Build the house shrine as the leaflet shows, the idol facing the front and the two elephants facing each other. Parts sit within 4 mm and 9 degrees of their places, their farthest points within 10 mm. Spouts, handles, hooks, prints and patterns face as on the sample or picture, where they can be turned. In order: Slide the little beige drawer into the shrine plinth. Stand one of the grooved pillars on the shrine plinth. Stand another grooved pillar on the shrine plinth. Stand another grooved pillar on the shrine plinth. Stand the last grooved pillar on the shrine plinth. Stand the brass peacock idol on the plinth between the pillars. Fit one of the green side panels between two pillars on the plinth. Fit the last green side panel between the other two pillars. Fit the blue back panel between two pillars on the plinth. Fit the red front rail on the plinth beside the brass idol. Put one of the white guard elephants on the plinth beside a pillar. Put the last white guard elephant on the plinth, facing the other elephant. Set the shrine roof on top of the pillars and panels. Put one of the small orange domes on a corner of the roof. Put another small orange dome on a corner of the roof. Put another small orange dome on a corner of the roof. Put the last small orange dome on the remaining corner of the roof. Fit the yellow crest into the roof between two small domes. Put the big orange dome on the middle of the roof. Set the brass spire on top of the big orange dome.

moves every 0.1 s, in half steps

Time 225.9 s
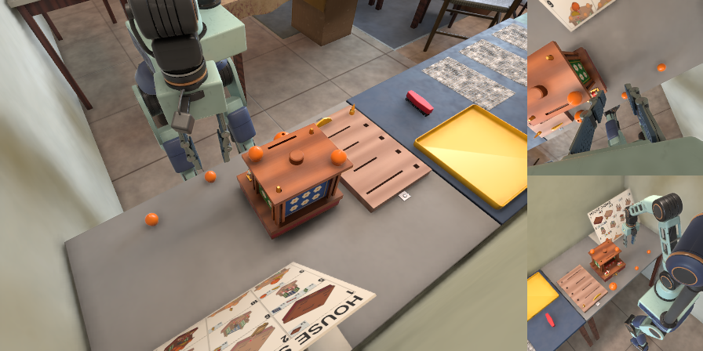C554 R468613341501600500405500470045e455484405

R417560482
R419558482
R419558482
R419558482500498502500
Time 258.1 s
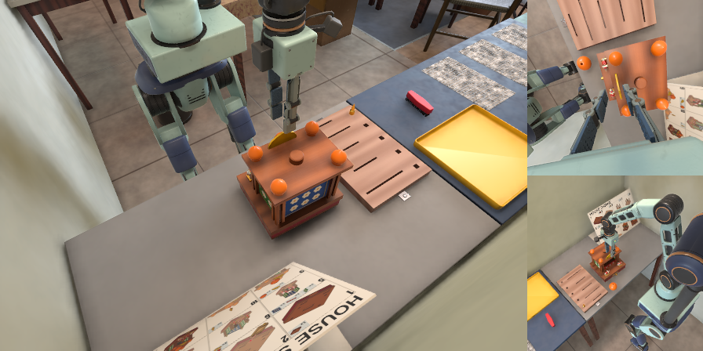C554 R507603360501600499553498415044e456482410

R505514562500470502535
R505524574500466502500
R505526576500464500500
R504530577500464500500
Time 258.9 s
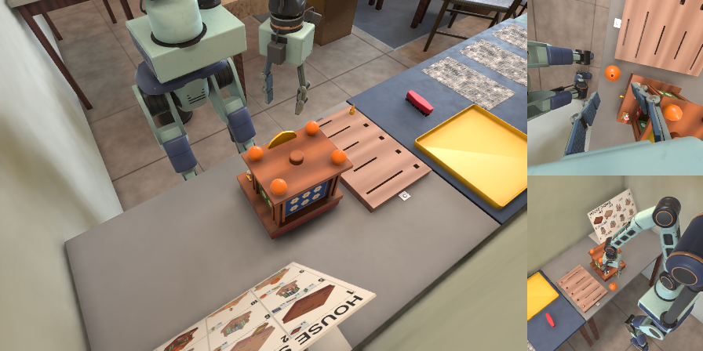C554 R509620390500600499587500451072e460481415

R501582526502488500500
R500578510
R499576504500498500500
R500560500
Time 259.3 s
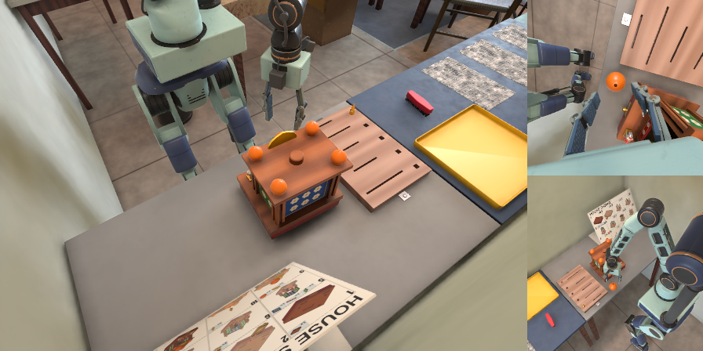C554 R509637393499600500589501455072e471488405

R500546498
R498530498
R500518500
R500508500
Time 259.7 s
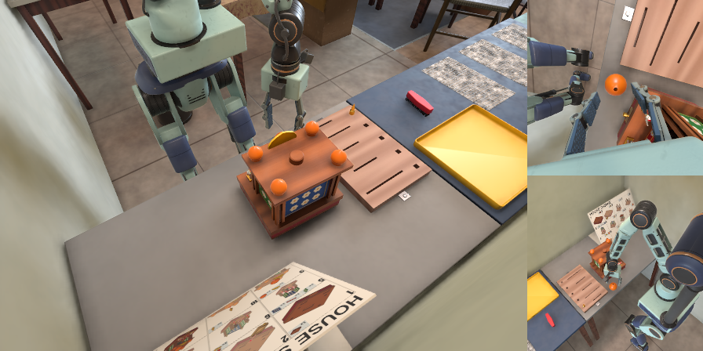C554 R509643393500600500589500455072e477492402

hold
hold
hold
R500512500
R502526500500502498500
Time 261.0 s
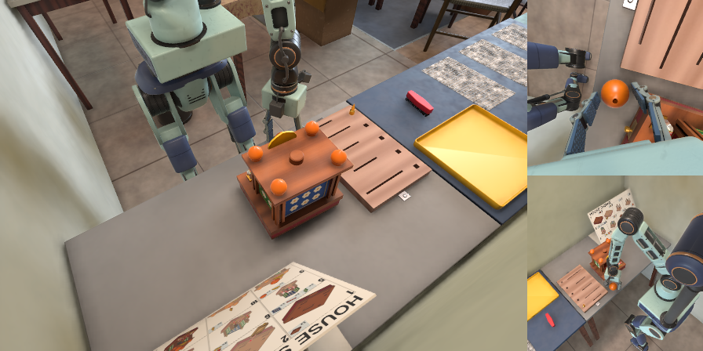C554 R510657393501600500589499454072e489501399

hold
R500500500500500500460
R500500500500500500460
R500500500500500500460
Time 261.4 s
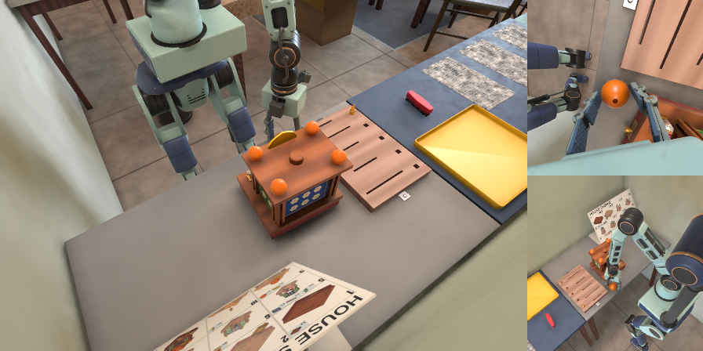C554 R510657393501600500589499454060e489501400

R500500500500500500460
R500500500500500500460
R500500500500500500490
R500500500500500500490
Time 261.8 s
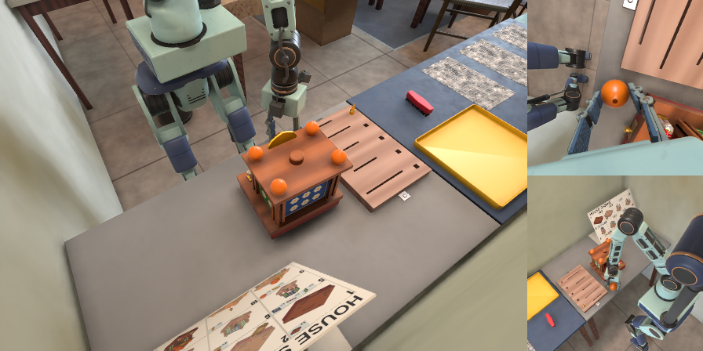C554 R510657393501600500589499454056e489501400

R500500500500500500490
hold
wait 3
R500484500
R500466500
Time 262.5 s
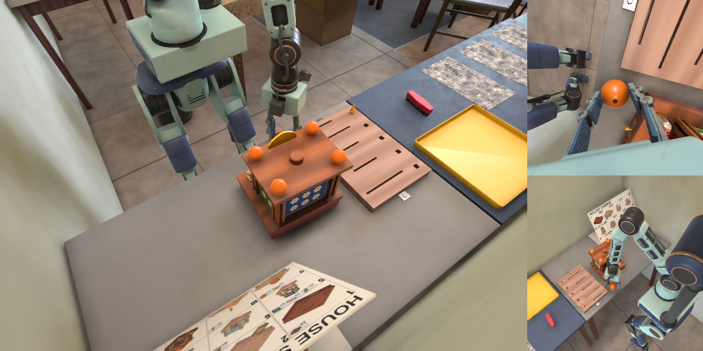C554 R510656393500600500589499454056e488501400

R500442500
R498424502
R500408502
R500402500
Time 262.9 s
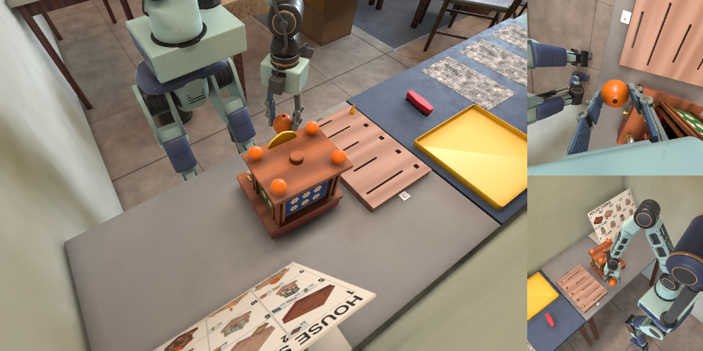C554 R510637393501600499589499454056e474490404

R502400500
R502400500
R504400489502504500500
R505404473502508500500
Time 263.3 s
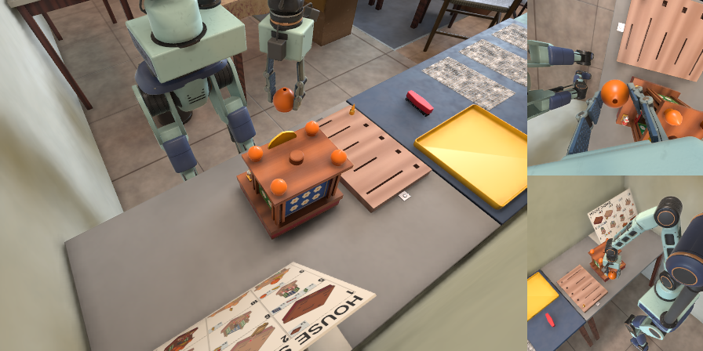C554 R510615391501600499588499452056e458480416

R506420448502516500500
R509436427502522500500
R510456410500528502500
R509474402500530502500
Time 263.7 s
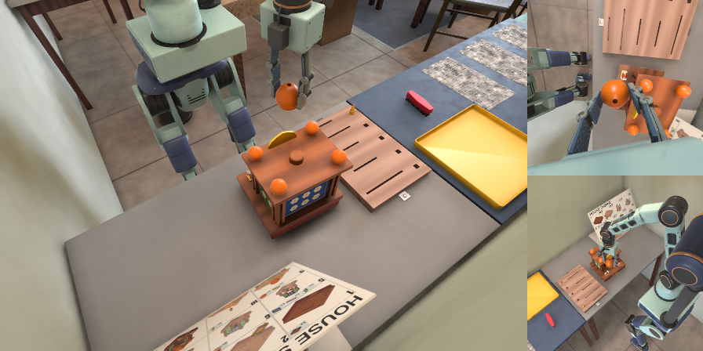C554 R511603375500600500578500437056e454479417

R510482398498530500500
R510484398498530500500
R509484402498530500500
R508488409498528498500
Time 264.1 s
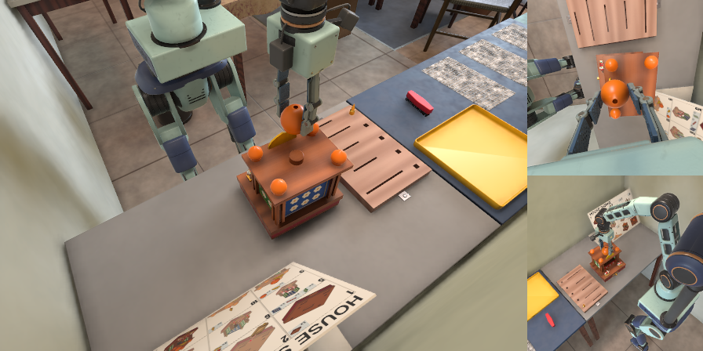C554 R513600355500600500564500423056e457484405

R506500429498522498500
R504514450498516500500
R503526477
R500532492
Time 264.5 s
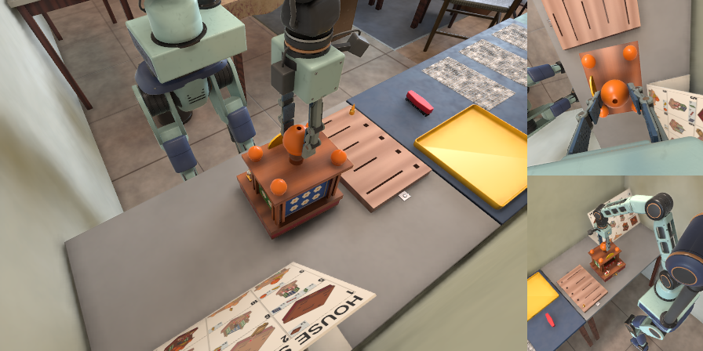C554 R513603344500600500554500416056e460488398

R500528500
R500520502
hold
hold
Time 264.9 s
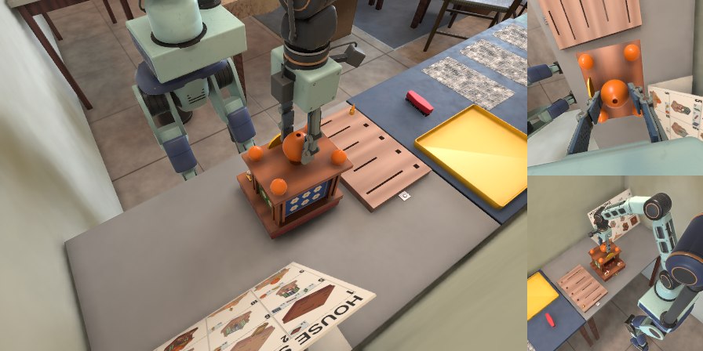C554 R513607344500600499554499416056e461489396

R500500500
hold
hold
R500504500
R500508500500500498500
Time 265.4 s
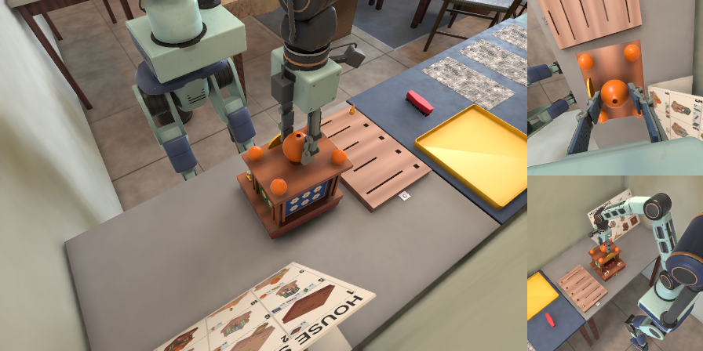C554 R513607344500600499554499416056e461489396

R500512500
R500510500
R500510500
R500510500
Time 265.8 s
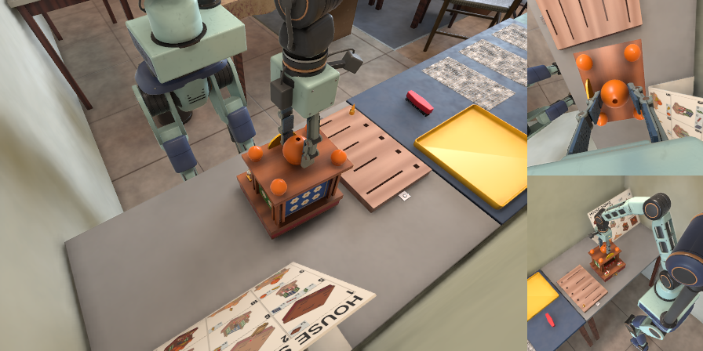C554 R513610344501600499554499416056e461490395

R500512500
R500510500
R500510500
R500510500
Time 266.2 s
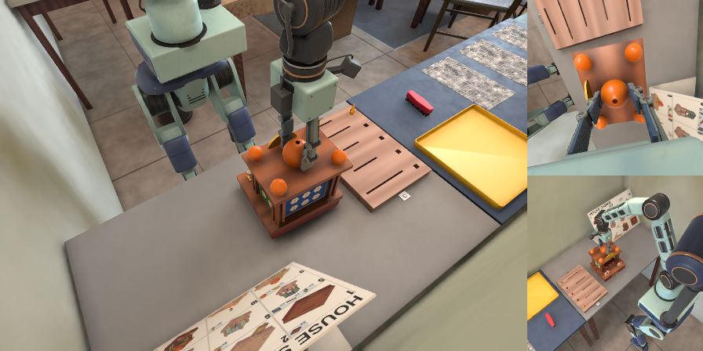C554 R513612344501600499554499416056e462491394

R500510500
R500500500
hold
hold
hold
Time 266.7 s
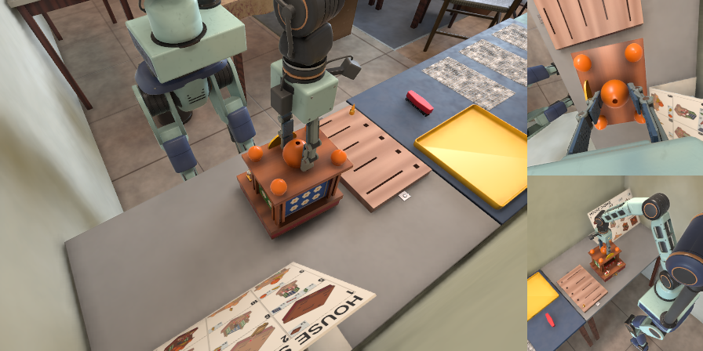C554 R513612344501600499554499416056e462491394

hold
hold
R500500500500500500512
hold
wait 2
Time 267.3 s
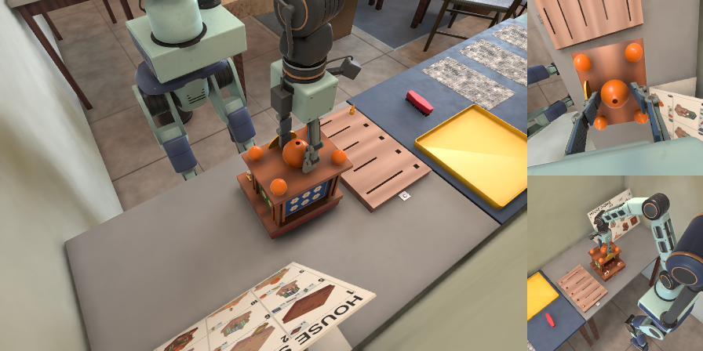C554 R513612344501600499554499416068e462491394

hold
hold
R498484500
R500466500
R500450500
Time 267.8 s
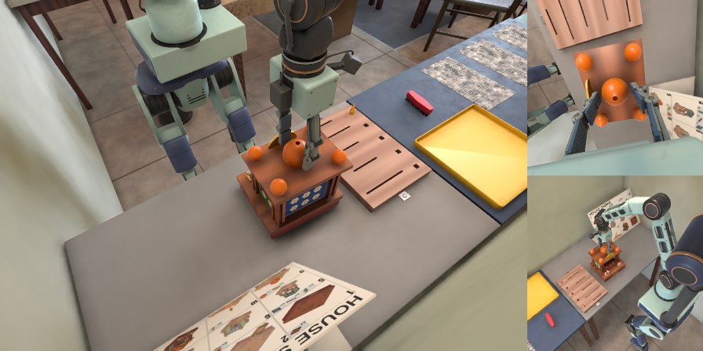C554 R513609344501600499554499416068e461490396

R500444500
R500454502
R505466503502502500500
R511482514502504500500
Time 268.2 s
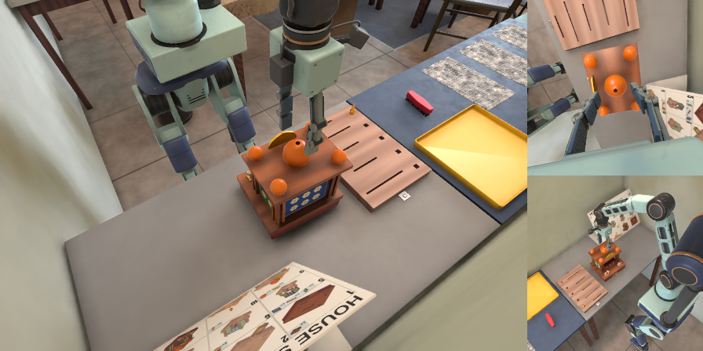C554 R514599344501600499554499416068e459487400

R521496530500506500500
R533516552500510500500
R542532565500514500500
R550542573500514500500
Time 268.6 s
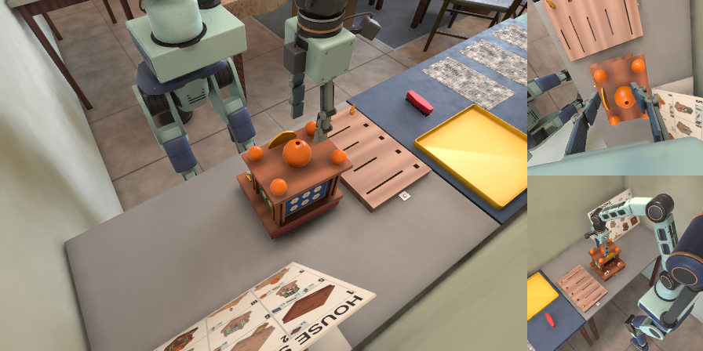C554 R520602354501600499548499412068e462486403

R553544579500516502500
R553544581500516502500
R554544583500516500461
R554544583500516498500
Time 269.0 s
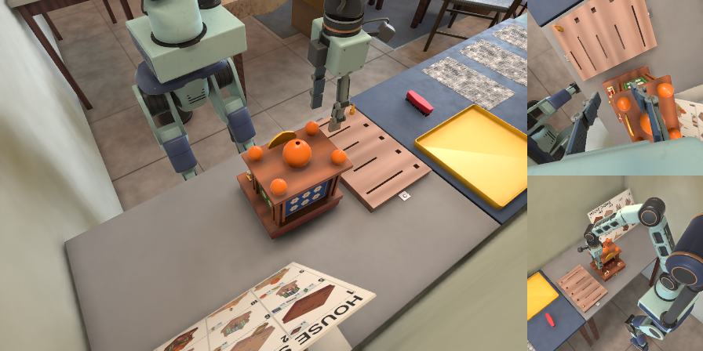C554 R532611372500600499537499407068e471488405

R553544581502516500500
R553544579502516500500
R553544579500516500500
R551544581500516498500
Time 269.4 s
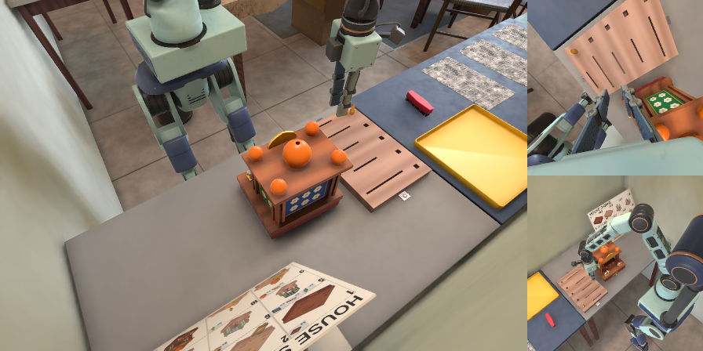C554 R544621389500600500525500403029e482492408

R551544579500516498500
R553544581500516500500
R553544581500516500500
R550540575500516498500
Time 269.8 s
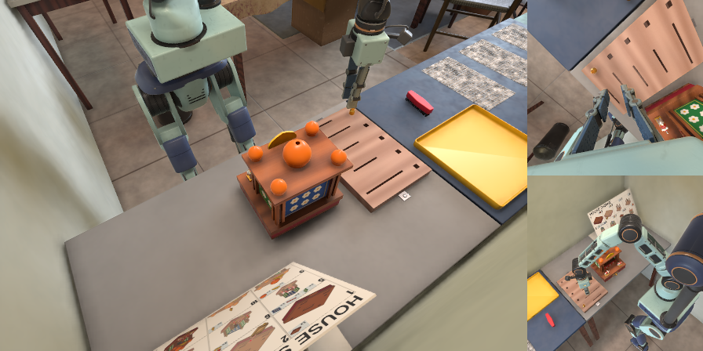C554 R556631406499600499513499401029e495498414

R543536569502514498500
R533532550502510498500
R521528532500506498500
R511522516
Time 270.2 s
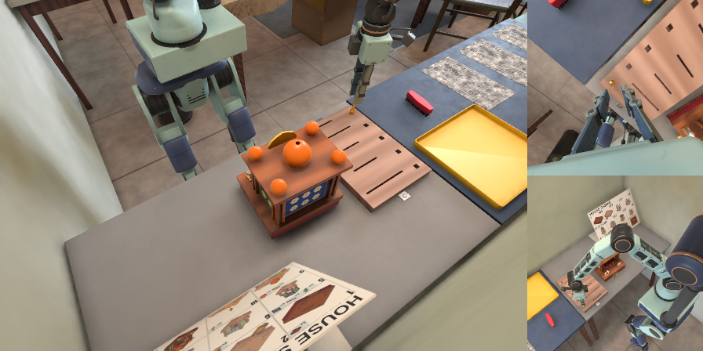C554 R563638418500600500505500400029e503504419

R503516505
R500510500
hold
hold
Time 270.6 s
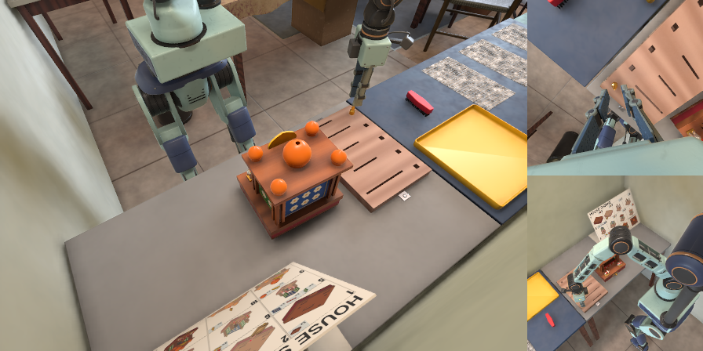C554 R564640419501600499505499400029e505505420

R500510500
R500524500502500500500
R500536500
R500542500
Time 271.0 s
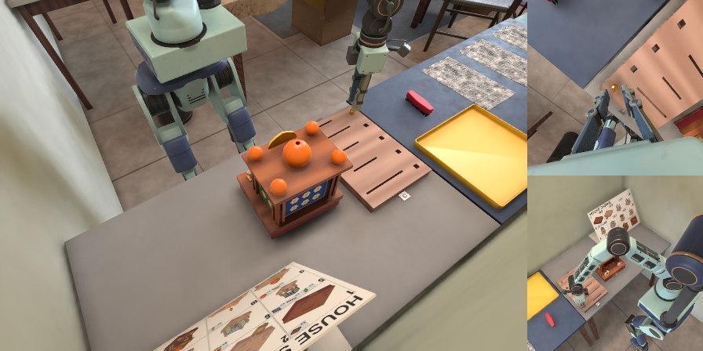C554 R564646419501600500505500400029e507508419

R502538500
R500530500
R500518500
R500510500
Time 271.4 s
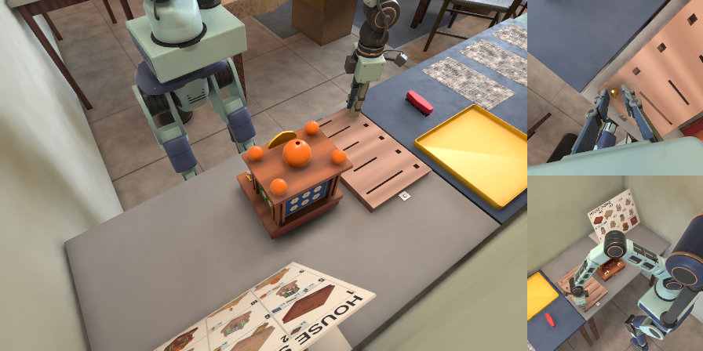C554 R564652419501600500505500400029e510512419

R500506500
hold
hold
R500500500500500500471
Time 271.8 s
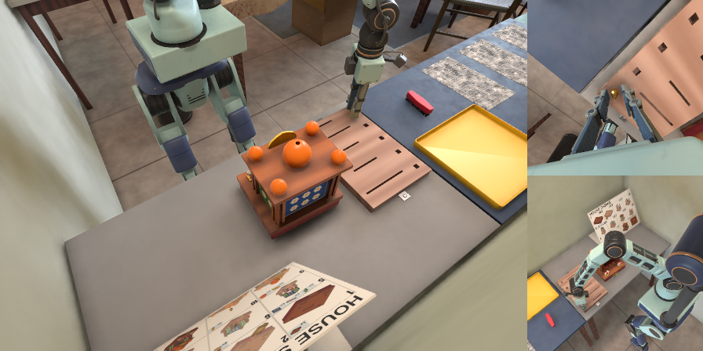C554 R564652419501600500505500400029e510512419

hold
hold
hold
hold
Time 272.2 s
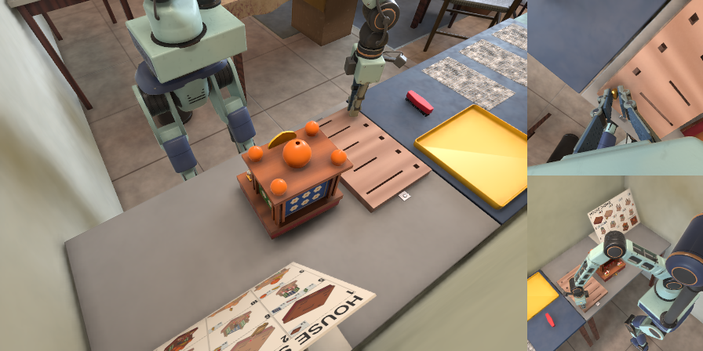C554 R564652419501600500505500400015e511512419

hold
hold
hold
R500484500
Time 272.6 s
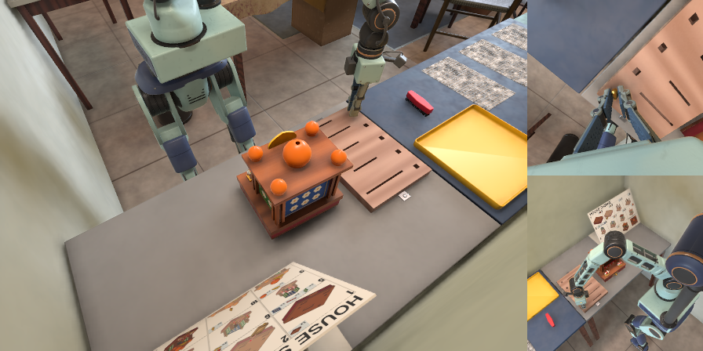C554 R564652419501600500505500400015e511512419

R500468500
R498462500
R498464498
R496448493500502500500
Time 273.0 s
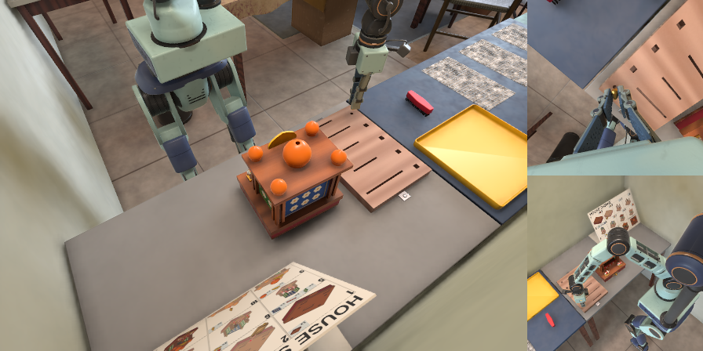C554 R564644419501600500505500400015e507508419

R488430482
R476420464500504502500
R464422446500506502500
R455432432500508502500
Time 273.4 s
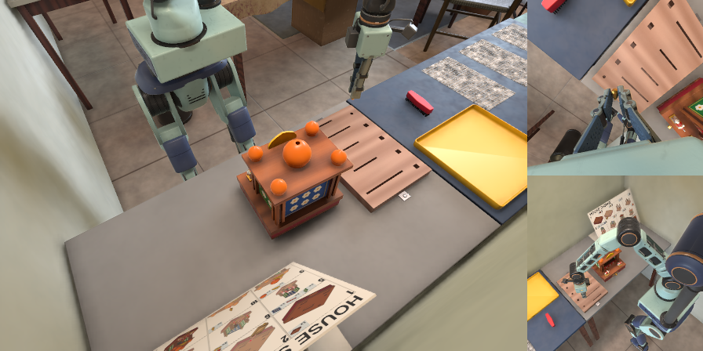C554 R558627409501600500501500400015e496498417

R447442423500508502500
R446450417500508502500
R446452417500508500500
R444450416498508500500
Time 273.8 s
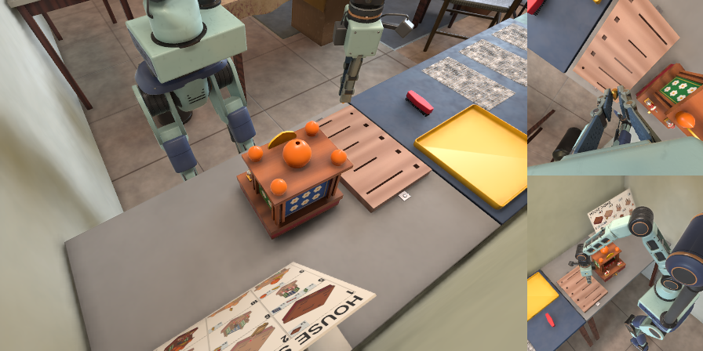C554 R547617394501600500496500400015e483490413

R444450418498508502500
R446452417500508502500
R446452415500508500500
R446450417500508500500
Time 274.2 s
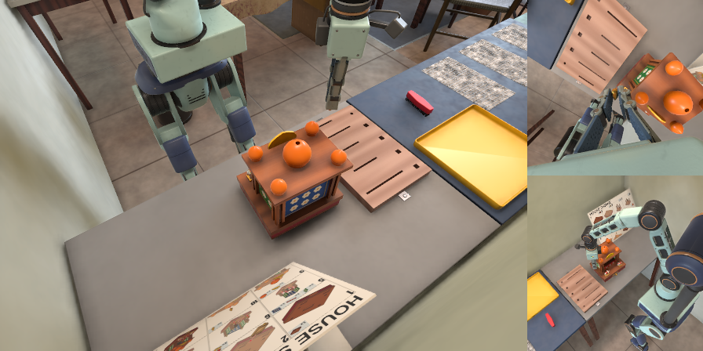C554 R535606376501600500490500401015e472486411

R447450419498508502500
R446452417498508502500
R446452417500508500500
R449454421500508500500
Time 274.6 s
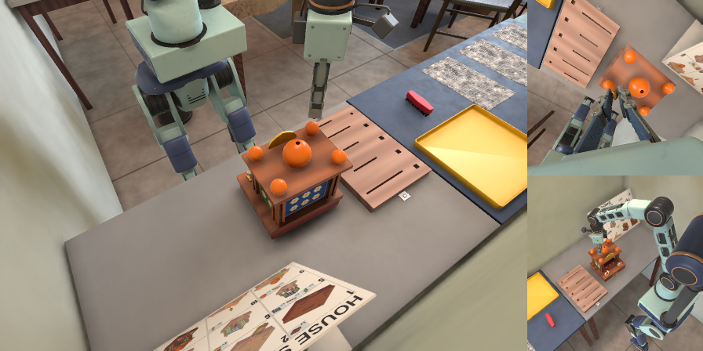C554 R521594356501600500483500401015e465484410

R455460428500508500500
R463476440500506500500
R471494457498504502500
R485516477498504502500
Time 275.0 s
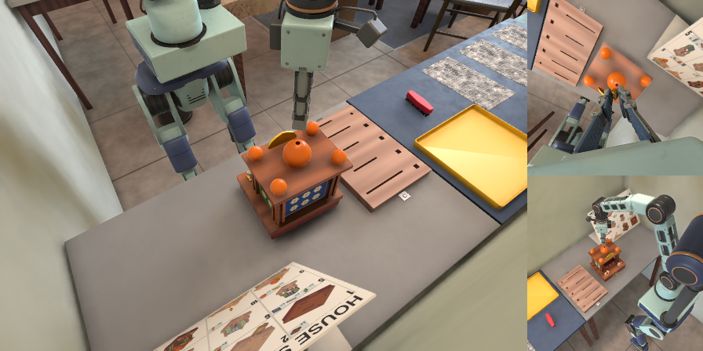C554 R514590345500600500479500402015e462484407

R496530491
R500532498
R500522500
R500510502
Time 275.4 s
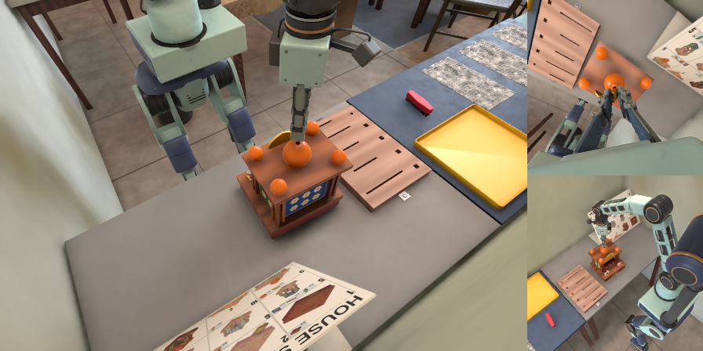C554 R513596344500600500478500402015e463486404

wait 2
R500500500
hold
R500504500500500498500
R500510500
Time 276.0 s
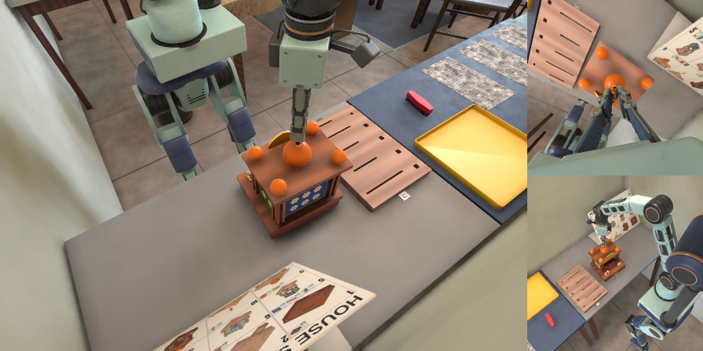C554 R513597344500600500478500402015e463486404

R500512500500500498500
R502510500
R500510500
R500512500
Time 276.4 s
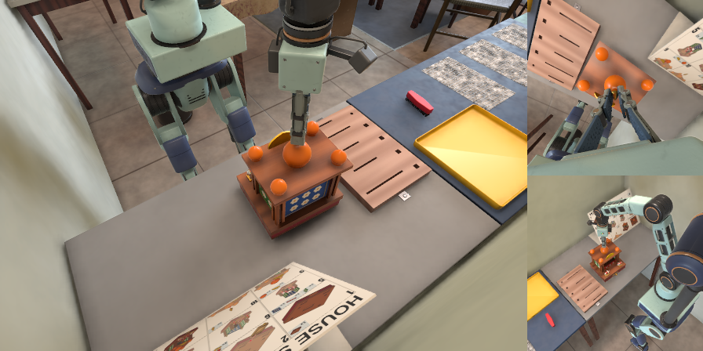C554 R514599344501600499478500402015e463486403

R500512500
R500512500
R500512500
R500510500
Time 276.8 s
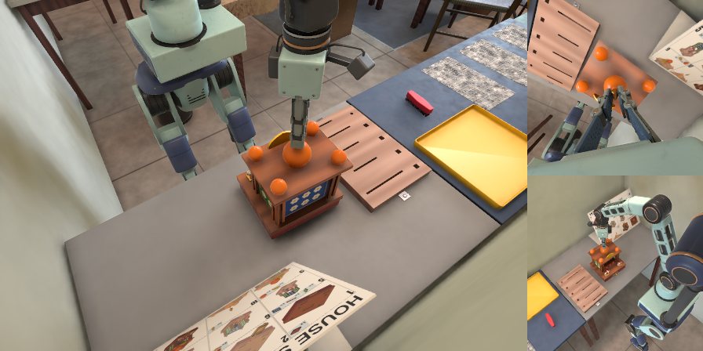C554 R514601344501600499478500402015e464487403

R498512500
R498514500
R502500498
R500500500
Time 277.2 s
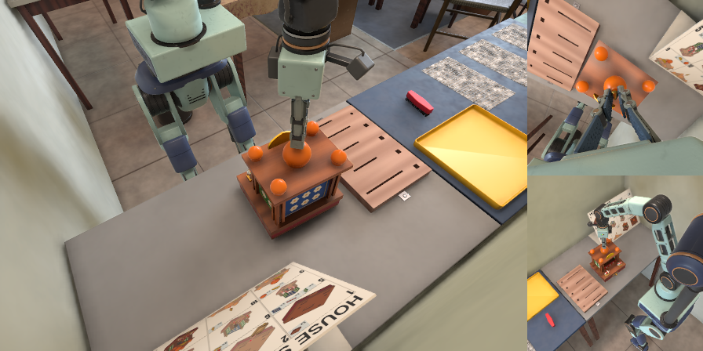C554 R514601344501600499478500402015e464487402

hold
hold
hold
hold
hold
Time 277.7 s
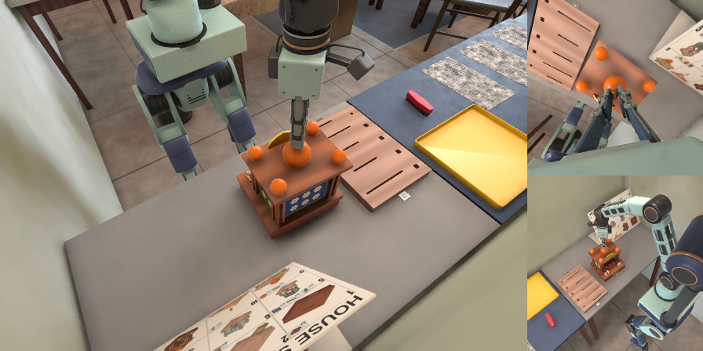C554 R513601344501600499478500402015e464487403

R500500500500500500512
hold
hold
hold
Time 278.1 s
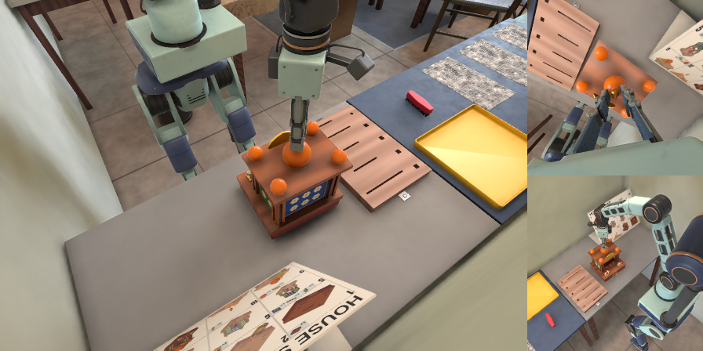C554 R513601344501600499478500402027e464487403

hold
hold
R500484500
R500468500500500500540
R500450500500500500540
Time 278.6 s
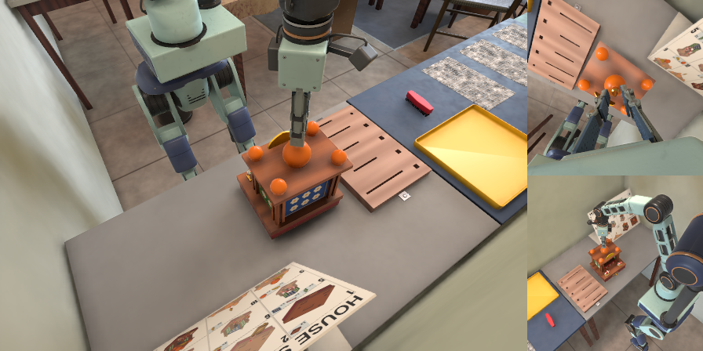C554 R513597344501600499478500402029e463486404

R496442503500500500540
R492434510500500500540
R484432522502500500540
R477436529502500500528
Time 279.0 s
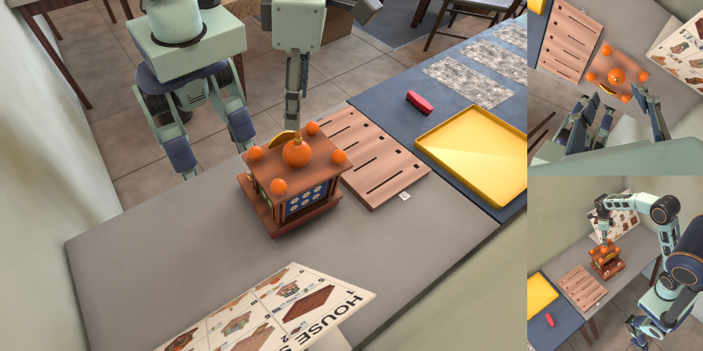C554 R511582347502600500478500402079e459482410

R472444534
R476458531
R484470522
R489480515
